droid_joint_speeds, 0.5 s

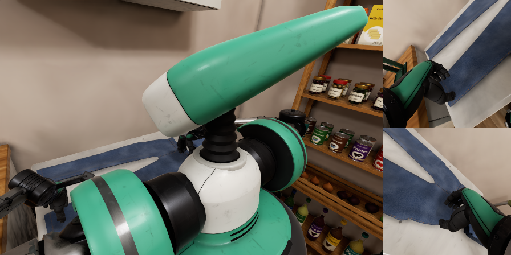R joints 97 83 -95 139 -128 67 -116, 426 -236 923, 0 0 -100, 100 0 0, 44, tips 15 17 124, 21 76 125, 4 76 126, -12 77 122, -28 79 109. L joints 65 94 -68 141 56 -54 48, 402 260 908, 0 0 -100, -98 18 0, 43, tips 15 -18 124, 21 -76 126, 4 -76 125, -12 -77 122, -27 -79 109. Torso joints 230. Base. Camera -138 250 1420, 67 -60 -44, -64 -76 8

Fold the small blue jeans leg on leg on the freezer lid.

[-0.05, 0.06, -0.03, -0.01, -0.06, -0.07, -0.02, 0.54, 0.000, 0.000, 0.000, 0.000, 0.000, 0.000, 0.000, 0.000, 0.000, 0.000, 0.000, 0.000, 0.000, 0.000, 0.000, 0.00, 0.00, 0.00, 0.00, 0.00, 0.00, 0.00, 0.55, 0.000, 0.000, 0.000, 0.000, 0.000, 0.000, 0.000, 0.000, 0.000, 0.000, 0.000, 0.000, 0.000, 0.000, 0.000, 0.000, 0.000, 0.000, 0.000]
